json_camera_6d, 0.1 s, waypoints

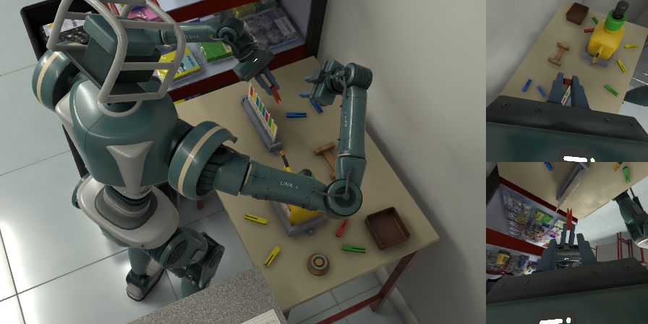R 173 -205 1563, -48 -1 88, -38 91 -20, 36. L 86 -215 1676, 57 71 41, -72 68 -17, 15. Base. Camera 1596, 1 -52 -86
{"right": {"position": [0.173, -0.205, 1.563], "rotation": [0.792, 0.425, 0.439, -0.376, 0.905, -0.198], "gripper": 0.036}, "left": {"position": [0.086, -0.215, 1.676], "rotation": [0.399, 0.194, -0.896, -0.716, 0.677, -0.172], "gripper": 0.015}, "base": [0.000, 0.000, 0.000]}

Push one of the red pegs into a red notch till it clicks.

{"right": {"position": [0.173, -0.204, 1.563], "rotation": [0.792, 0.425, 0.439, -0.376, 0.905, -0.198], "gripper": 0.036}, "left": {"position": [0.079, -0.206, 1.738], "rotation": [0.400, 0.432, -0.808, -0.882, 0.421, -0.212], "gripper": 0.000}, "base": [0.000, 0.000, 0.000]}
